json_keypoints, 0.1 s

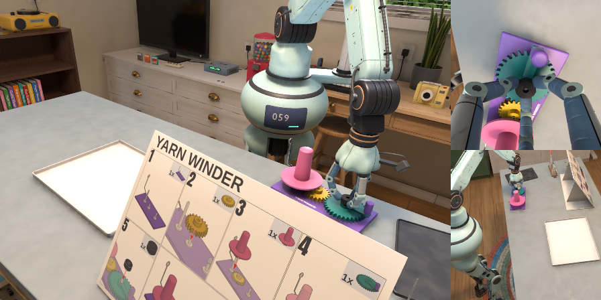R 528 130 49, 0 0 -100, 62 -79 0, 24, tips 0 -20 146, 17 9 146, -17 10 146. Base. Camera 1210 -110 515, -88 -8 -47, -11 99 4
{"arm": {"points": [527.6, 129.8, 169.4, 514.7, 147.4, 49.4, 541.7, 112.9, 49.4], "thumb": [0.0, -20.0, 145.8], "index": [17.3, 9.3, 146.3], "middle": [-17.1, 10.3, 146.0]}, "base": [0.0, 0.0, 0.000]}

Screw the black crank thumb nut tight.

{"arm": {"points": [527.5, 130.0, 170.1, 522.2, 143.0, 50.1, 534.1, 117.5, 50.1], "thumb": [0.0, 1.2, 135.0], "index": [-8.1, -4.5, 128.8], "middle": [7.5, -4.4, 129.4]}, "base": [-0.2, 0.1, 0.000]}
